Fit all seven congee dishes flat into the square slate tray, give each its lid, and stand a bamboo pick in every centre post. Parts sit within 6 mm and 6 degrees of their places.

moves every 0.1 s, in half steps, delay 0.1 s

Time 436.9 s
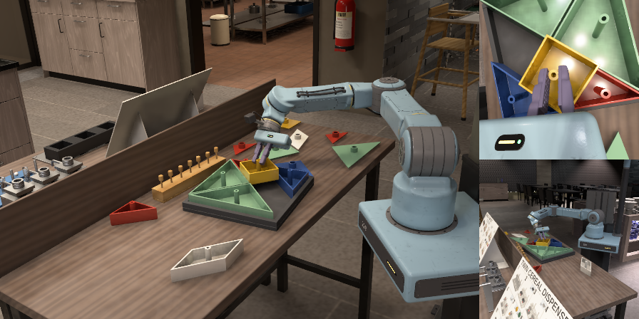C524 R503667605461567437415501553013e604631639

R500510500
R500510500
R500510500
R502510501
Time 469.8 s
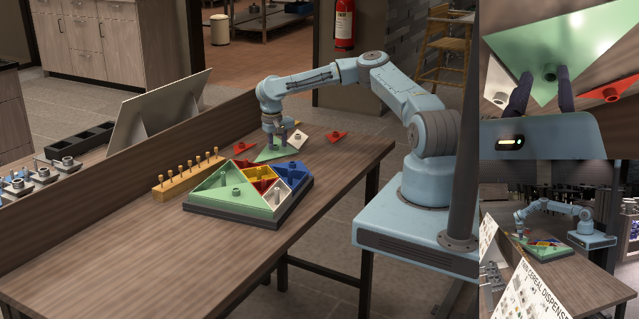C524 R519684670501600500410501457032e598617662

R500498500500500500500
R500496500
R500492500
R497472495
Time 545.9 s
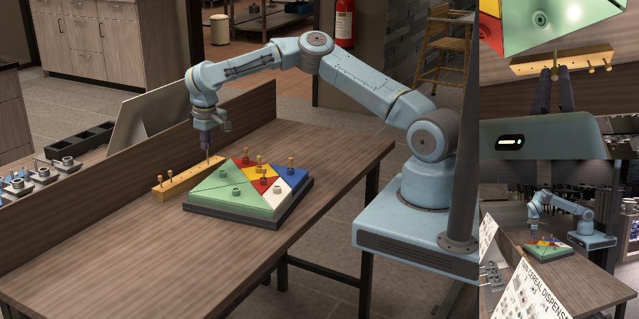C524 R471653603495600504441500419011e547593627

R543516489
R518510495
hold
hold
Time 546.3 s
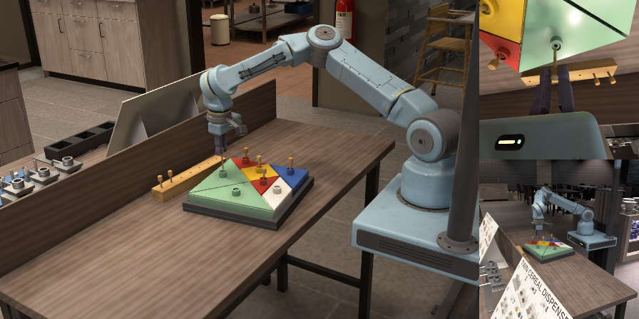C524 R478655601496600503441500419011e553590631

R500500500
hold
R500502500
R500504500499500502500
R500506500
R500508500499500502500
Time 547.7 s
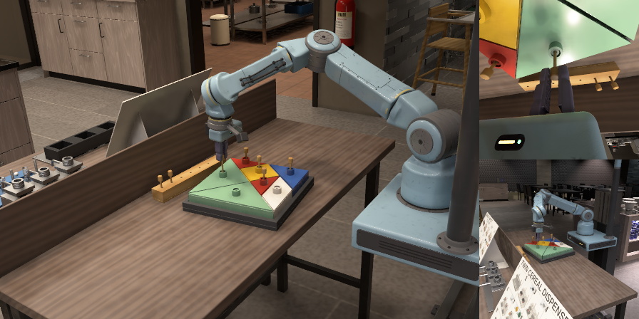C524 R478660601495600502441499419011e553593633

R500512500
R500512500
R500510500
R500510500
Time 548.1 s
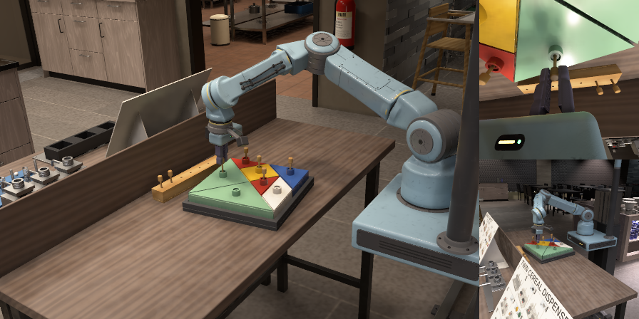C524 R478663601495600502441499419011e552595633

R500508500
R500506500
hold
hold
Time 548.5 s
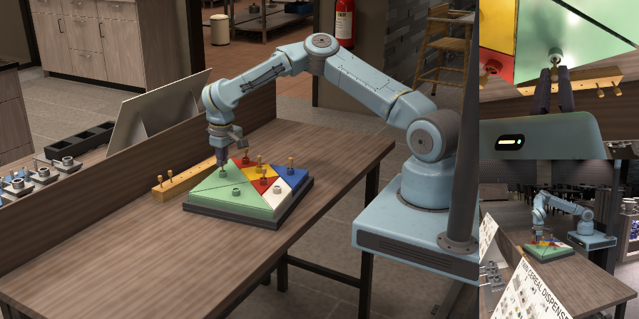C524 R478665601495600502441499419011e552596634

hold
R500498500500500500539
hold
R498496499
hold
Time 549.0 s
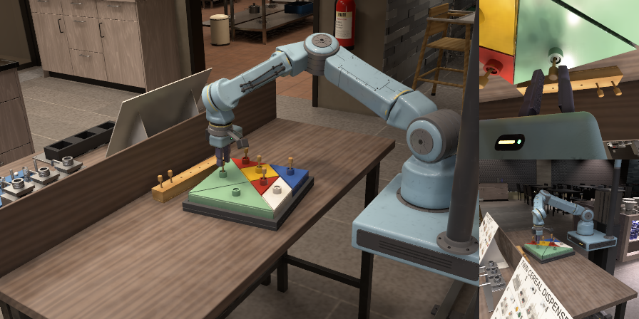C524 R478664601495600502441499419029e552596634

R499496498
R499492498
R492480500
R479470500502496501500
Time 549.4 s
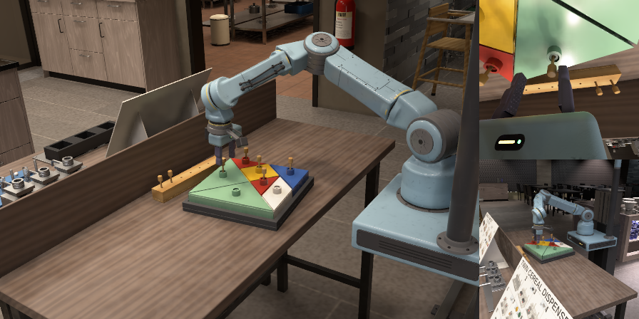C524 R478663600495600502441499419050e552595633

R446480499503492503500
R416500497503490505500
R397516498503488505500e430558453
R392520498505486505500
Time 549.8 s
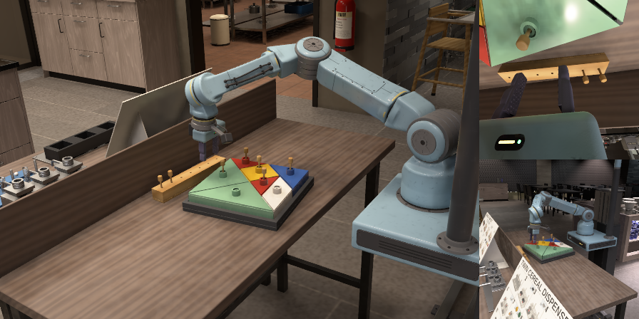C524 R464660600493600504447499415050e545597627

R401524499505486505500
R415526499505488505500
R440522499503492505500
R461520499503496505500
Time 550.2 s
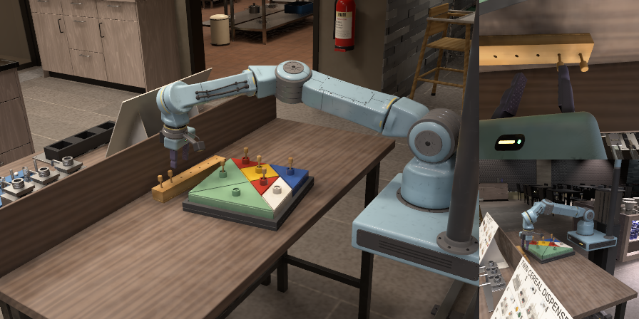C524 R444665601489599506455500411050e530610614

R481510501
hold
R498500499500500500500
hold
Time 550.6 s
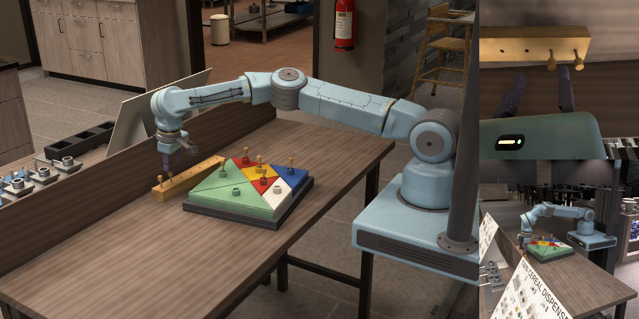C524 R440667601488599506456500410050e527613610

hold
R503518505500500500460
R504534509500500500460
R502528507500500500460
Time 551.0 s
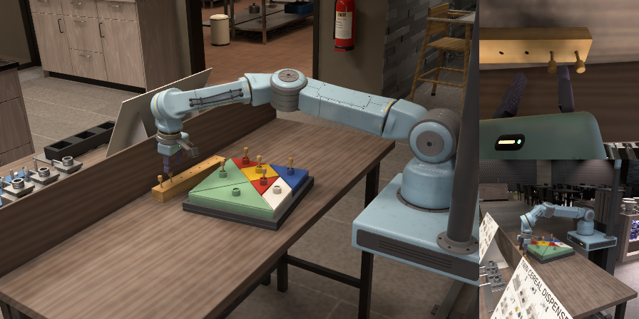C524 R441669601488599506456500410047e527614610

R501510502500500500460
R500498500500500500471
hold
R500496500
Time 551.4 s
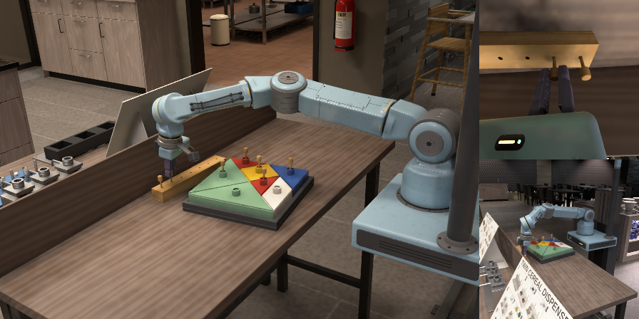C524 R441672602488599506456500410012e527616611

R500494500
R500486500
R501476498
R500464500
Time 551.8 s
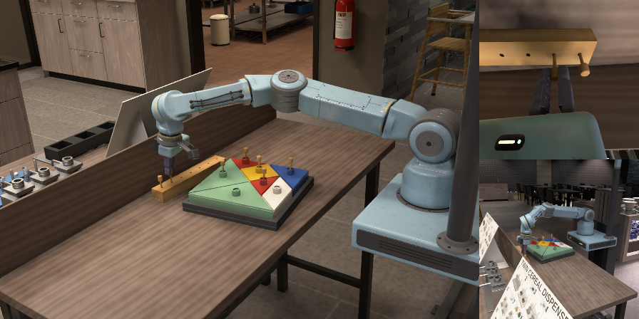C524 R441669602488599506456500410011e527615611

R502454499
R512440493
R525432486
R546448471
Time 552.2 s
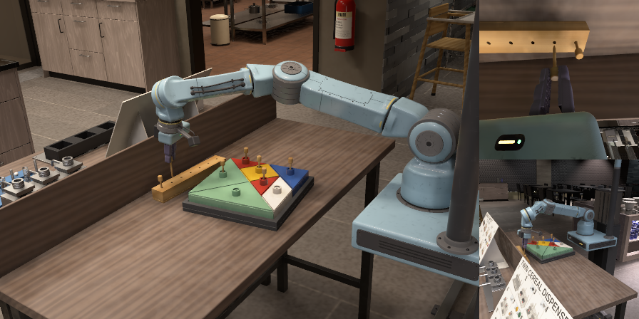C524 R442658601488599506456500410011e528609610

R566472459500500500500e544450542
R580486452e551456548
R593494445
R599500439500500500500
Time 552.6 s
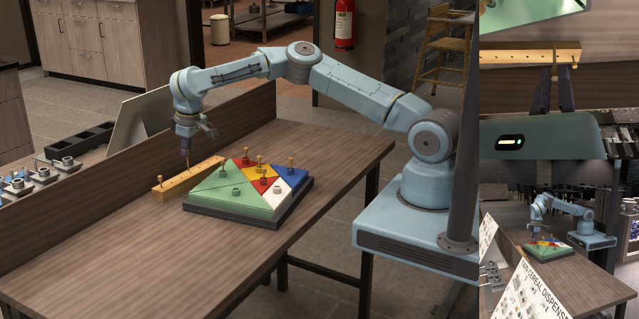C524 R457652591487599507456500410011e537598618

R601504437
R598508441e537460515
R588512446e528470510
R570514458e520478504
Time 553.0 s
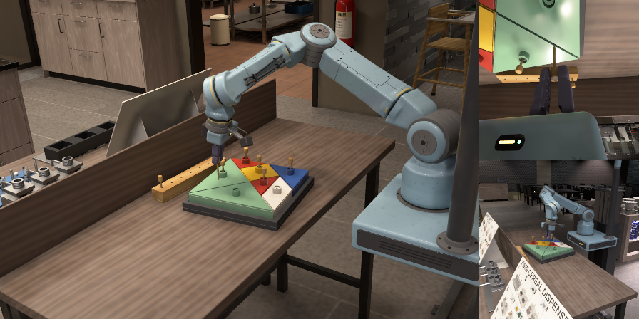C524 R479653577486599507456501410011e547586623

R551512469
R530510482
R513504491
hold
